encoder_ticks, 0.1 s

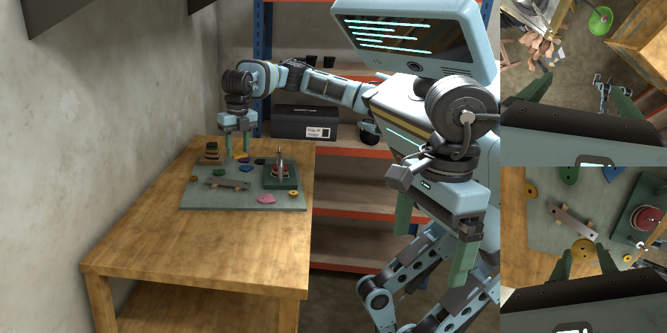R joints 138 47 -97 93 -79 94 -58, 552 -272 144, 1 0 -100, -97 -25 -1, 45. L joints 15 116 34 106 118 -96 29, 429 417 244, 0 0 -100, 0 -100 0, 110. Torso joints 328. Base. Camera 786 801 575, -23 -89 -40, -97 25 0
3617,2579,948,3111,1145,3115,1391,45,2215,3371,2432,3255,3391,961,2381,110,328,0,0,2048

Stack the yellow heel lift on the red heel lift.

3625,2658,960,3233,1148,3129,1232,36,2216,3371,2432,3256,3391,960,2381,110,328,0,0,2048
